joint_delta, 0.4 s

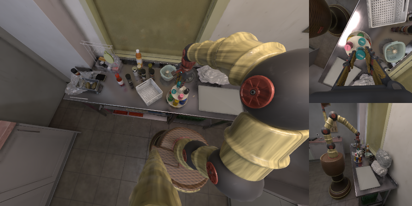R joints -18 -5 31 105 -1 48 64, 468 143 274, 1 -1 -100, 71 71 -1, 32. Torso joints 263. Base. Camera 29 209 928, 35 10 -93, 27 -96 0

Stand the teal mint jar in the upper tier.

R480532536504505429521494 B500500500
